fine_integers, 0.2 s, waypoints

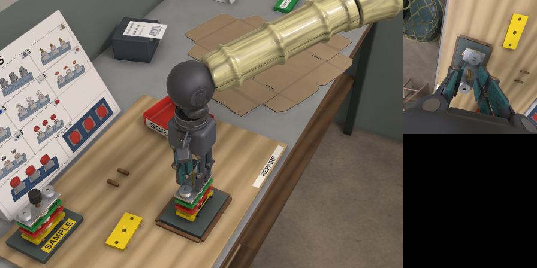R 657 55 924, 0 -1 -100, 94 33 0, 29. Camera 46 577 1774, 55 -49 -68, -67 -74 -1
65704,5512,92414,18172,25557,-43,2902

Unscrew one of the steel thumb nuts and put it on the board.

66828,3433,92506,18386,25453,60,2901
